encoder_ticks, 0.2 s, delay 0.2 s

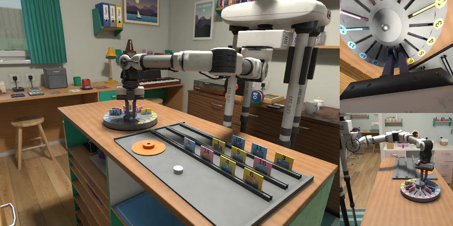R joints -7 98 94 86 82 87 52, 706 -338 55, 0 0 -100, -77 64 -1, 14. Torso joints 624. Base. Camera 1288 346 336, -74 -60 -29, -63 77 2
1968,3165,3115,3026,2979,3033,2635,14,624,0,0,2048

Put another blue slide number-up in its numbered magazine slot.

1957,3188,3093,3027,2957,3056,2639,14,624,0,0,2048
